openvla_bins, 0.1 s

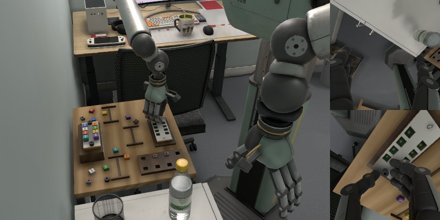R -27 21 1256, -1 80 61, -53 51 -68, 20, tips 0 -19 145, 23 18 146, 0 18 147, -23 17 147. L 196 152 688, -1 80 60, -65 -46 60, 126, tips 0 76 145, 23 -74 147, 0 -74 147, -23 -74 147. Camera 1629, 1 -80 -60

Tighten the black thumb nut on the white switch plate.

128 128 128 128 93 102 45 128 130 127 128 128 128 128 128 128 128 128 128 128 128 128 128 128 128 255 128 128 128 128 128 128 128 128 128 128 128 128
